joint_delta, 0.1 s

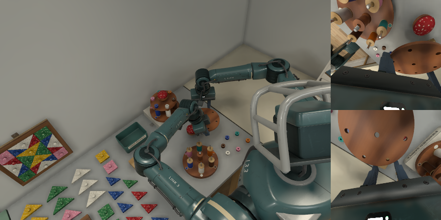R joints 89 33 -94 82 -92 86 87, 537 -176 132, 2 -3 -100, 62 78 -1, 44. L joints 91 8 -100 81 -69 69 -60, 417 -80 127, -23 -27 -93, 78 -62 -1, 0. Torso joints 377. Base. Camera -31 387 1089, 55 -33 -77, -63 -77 -12

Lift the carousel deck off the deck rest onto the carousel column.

R510486487574518492626499 L509575498602490492488501 T499 B500500500
